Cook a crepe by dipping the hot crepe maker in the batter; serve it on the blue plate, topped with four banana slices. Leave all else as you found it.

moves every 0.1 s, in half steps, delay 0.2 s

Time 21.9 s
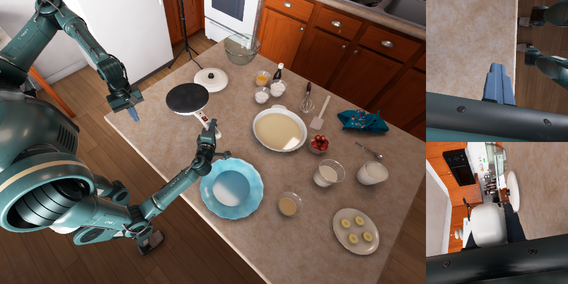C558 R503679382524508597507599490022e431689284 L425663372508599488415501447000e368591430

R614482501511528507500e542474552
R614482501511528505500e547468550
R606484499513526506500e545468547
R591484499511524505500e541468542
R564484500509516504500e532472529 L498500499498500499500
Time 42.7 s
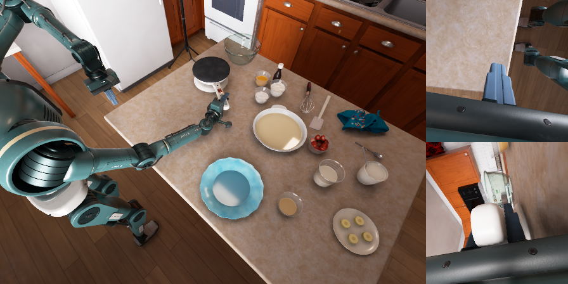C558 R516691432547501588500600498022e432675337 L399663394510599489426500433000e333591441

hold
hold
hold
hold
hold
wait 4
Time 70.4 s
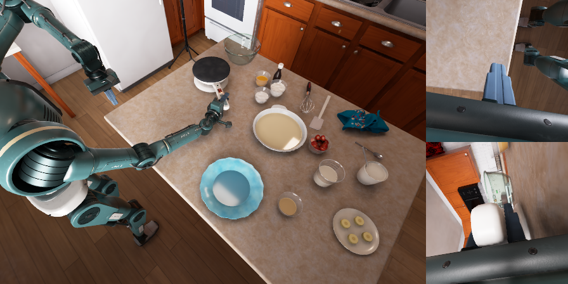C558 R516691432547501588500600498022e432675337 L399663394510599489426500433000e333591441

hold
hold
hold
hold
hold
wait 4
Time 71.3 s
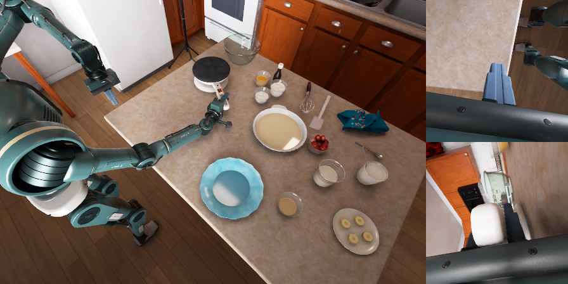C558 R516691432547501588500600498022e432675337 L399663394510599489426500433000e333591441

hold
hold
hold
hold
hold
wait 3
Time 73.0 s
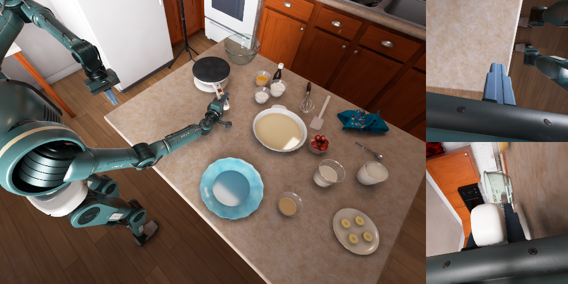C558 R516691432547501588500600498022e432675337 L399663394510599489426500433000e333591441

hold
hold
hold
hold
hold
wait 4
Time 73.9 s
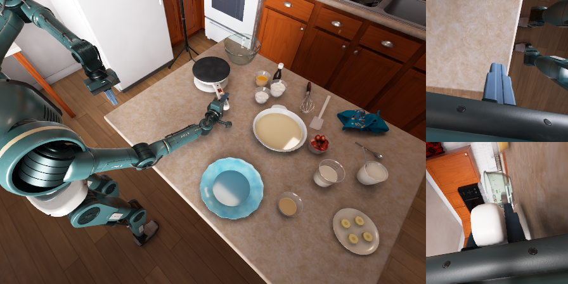C558 R516691432547501588500600498022e432675337 L399663394510599489426500433000e333591441

hold
hold
hold
hold
hold
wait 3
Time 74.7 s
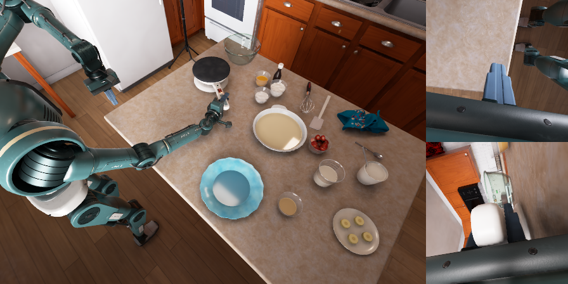C558 R516691432547501588500600498022e432675337 L399663394510599489426500433000e333591441

hold
hold
hold
hold
hold
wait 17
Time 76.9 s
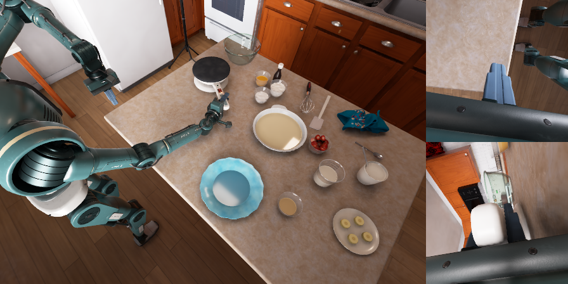C558 R516691432547501588500600498022e432675337 L399663394510599489426500433000e333591441

hold
hold
hold
hold
hold
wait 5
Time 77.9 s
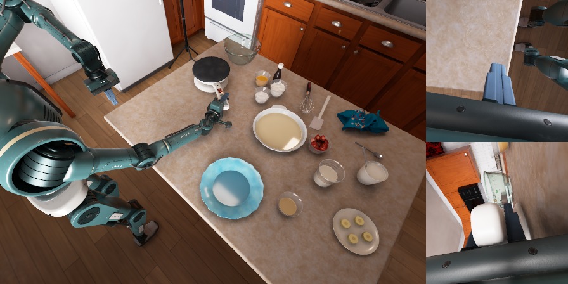C558 R516691432547501588500600498022e432675337 L399663394510599489426500433000e333591441

hold
hold
hold
hold
hold
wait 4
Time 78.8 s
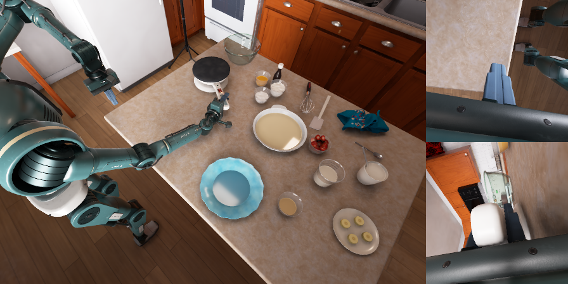C558 R516691432547501588500600498022e432675337 L399663394510599489426500433000e333591441

hold
hold
hold
hold
hold
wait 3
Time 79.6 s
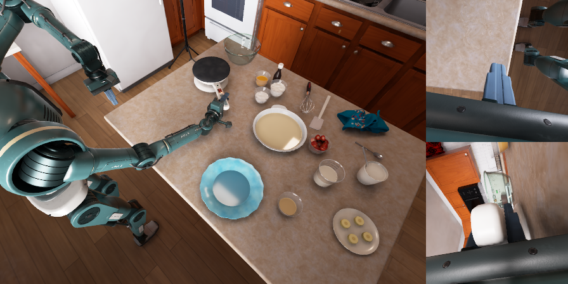C558 R516691432547501588500600498022e432675337 L399663394510599489426500433000e333591441

hold
hold
hold
hold
hold
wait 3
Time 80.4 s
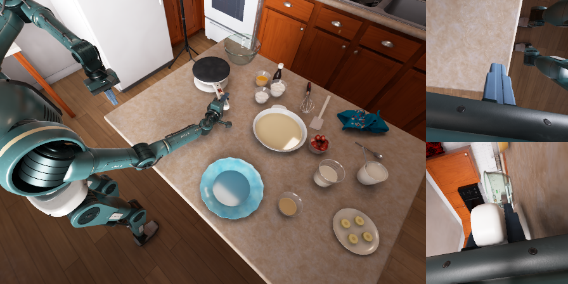C558 R516691432547501588500600498022e432675337 L399663394510599489426500433000e333591441

hold
hold
hold
hold
hold
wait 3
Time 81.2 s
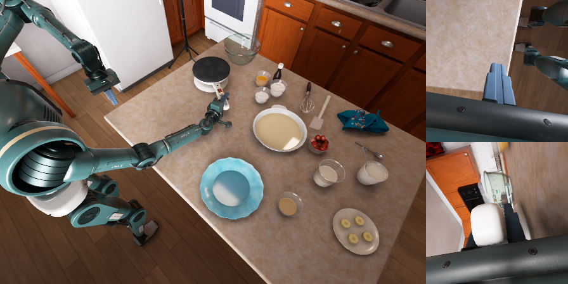C558 R516691432547501588500600498022e432675337 L399663394510599489426500433000e333591441

hold
hold
hold
hold
hold
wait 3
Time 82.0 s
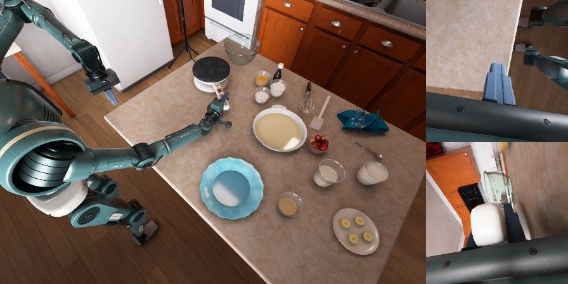C558 R516691432547501588500600498022e432675337 L399663394510599489426500433000e333591441

hold
hold
hold
hold
hold
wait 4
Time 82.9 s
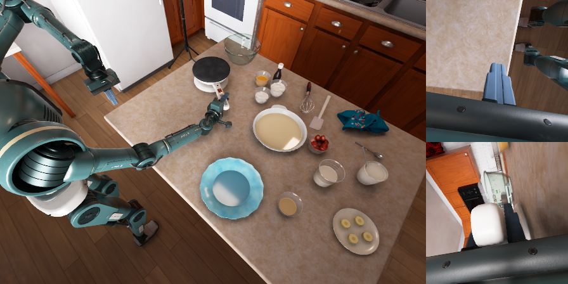C558 R515691432547501588500600498022e432675337 L399663394510599489426500433000e333591441

hold
hold
hold
hold
hold
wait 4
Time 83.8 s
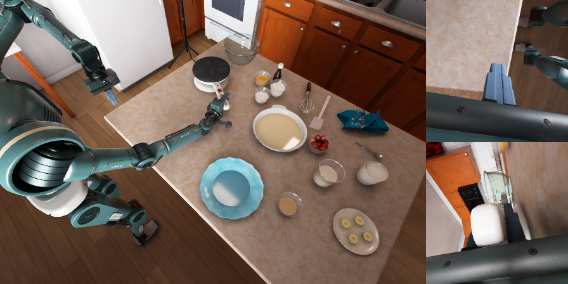C558 R515691432547501588500600498022e432675337 L399663394510599489426500433000e333591441

hold
hold
hold
hold
hold
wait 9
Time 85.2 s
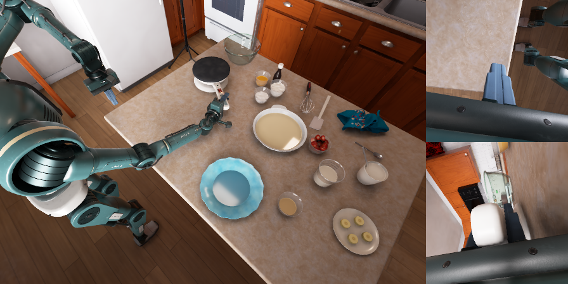C558 R516691432547501588500600498022e432675337 L399663394510599489426500433000e333591441

hold
hold
hold
hold
hold
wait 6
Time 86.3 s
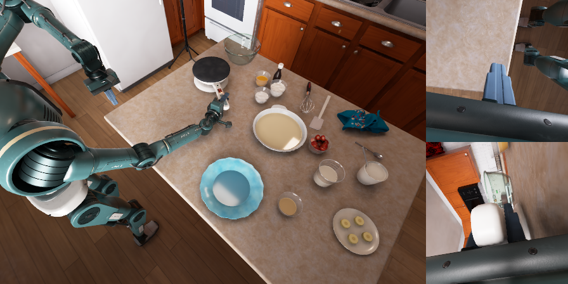C558 R516691432547501588500600498022e432675337 L399663394510599489426500433000e333591441

hold
hold
hold
hold
hold
hold
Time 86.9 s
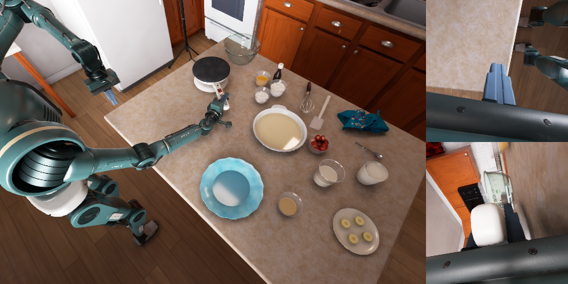C558 R516691432547501588500600498022e432675337 L399663394510599489426500433000e333591441

hold
hold
hold
hold
hold
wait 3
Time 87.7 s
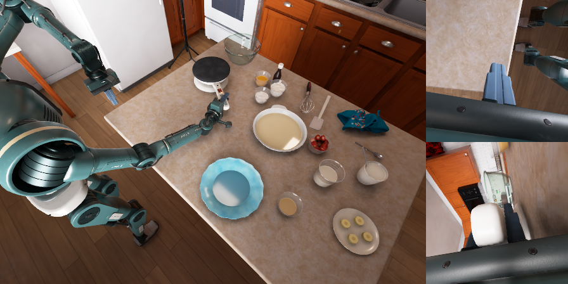C558 R516691432547501588500600498022e432675337 L399663394510599489426500433000e333591441

hold
hold
hold
hold
hold
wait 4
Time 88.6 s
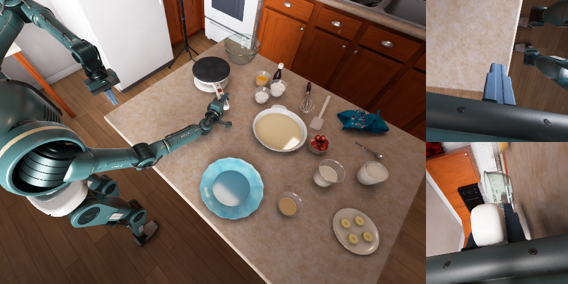C558 R516691432547501588500600498022e432675337 L399663394510599489426500433000e333591441

hold
hold
hold
hold
hold
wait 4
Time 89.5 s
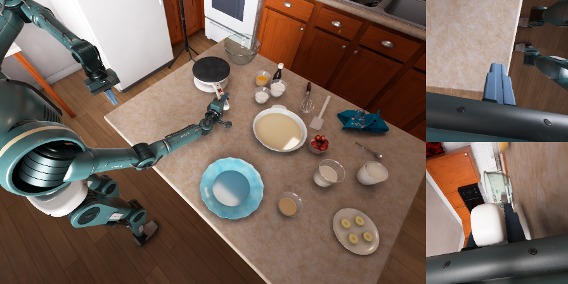C558 R516691432547501588500600498022e432675337 L399663394510599489426500433000e333591441

hold
hold
hold
hold
hold
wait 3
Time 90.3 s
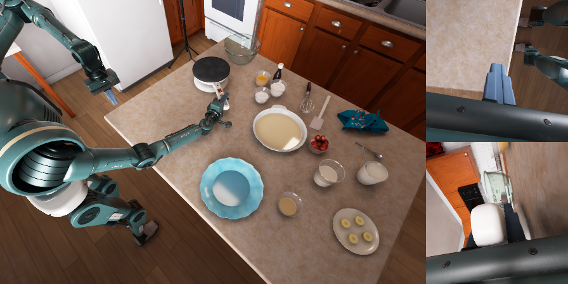C558 R516691432547501588500600498022e432675337 L399663394510599489426500433000e333591441

hold
hold
hold
hold
hold
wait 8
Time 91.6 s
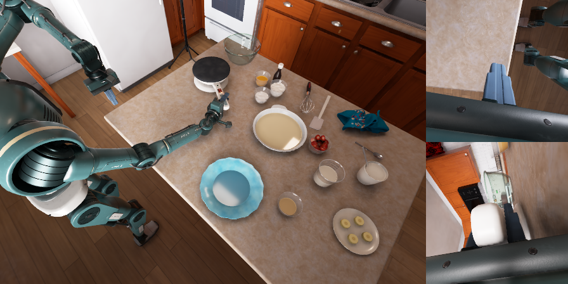C558 R516691432547501588500600498022e432675337 L399663394510599489426500433000e333591441

hold
hold
hold
hold
hold
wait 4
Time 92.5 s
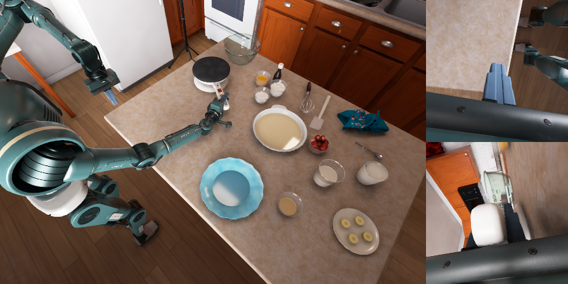C558 R515691432547501588500600498022e432675337 L399663394510599489426500433000e333591441

hold
hold
hold
hold
hold
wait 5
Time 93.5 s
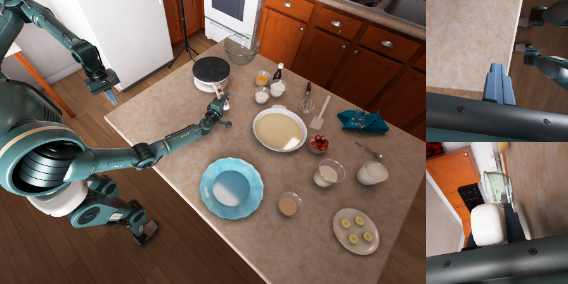C558 R516691432547501588500600498022e432675337 L399663394510599489426500433000e333591441

hold
hold
hold
hold
hold
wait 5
